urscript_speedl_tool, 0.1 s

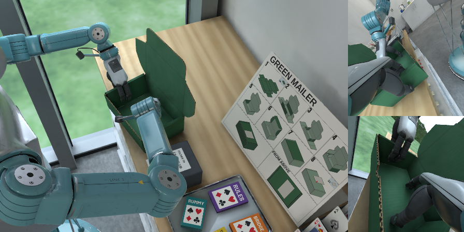R -82 1072 811, 0 100 2, 15 -2 99, 94, tips 16 -5 123, 21 103 125, 4 104 125. L -193 1052 917, 4 100 -4, -58 6 82, 23, tips 15 -32 125, 21 -70 126, 4 -70 125. Base. Camera 1908, 0 79 62, 100 1 0

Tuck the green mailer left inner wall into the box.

speedl(in_tool([0.000, 0.000, 0.000, 0.00, 0.00, 0.00]), a=5) # right
rq_move(1) # right
set_thumb([0.000, 0.000, 0.000]) # right
set_index([0.000, 0.000, 0.000]) # right
set_middle([0.000, 0.000, 0.000]) # right
speedl(in_tool([-0.009, -0.001, -0.019, 0.00, 0.00, 0.00]), a=5) # left
rq_move(209) # left
set_thumb([0.000, -0.016, 0.000]) # left
set_index([0.000, 0.000, 0.000]) # left
set_middle([0.000, 0.000, 0.000]) # left
set_base([0.000, 0.000, 0.00])
